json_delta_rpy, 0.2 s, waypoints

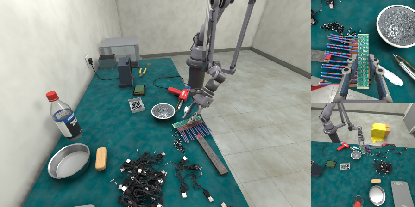R 437 176 783, 50 -26 -83, -47 -88 0, 29. Camera 934 397 1282, -60 -52 -61, -63 77 -4

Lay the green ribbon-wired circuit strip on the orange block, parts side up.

{"arm": {"position": {"x": 0.4, "y": 0.0, "z": -1.8}, "rotation": {"roll": 0.1, "pitch": 0.1, "yaw": -0.1}, "grip": 0.24}}
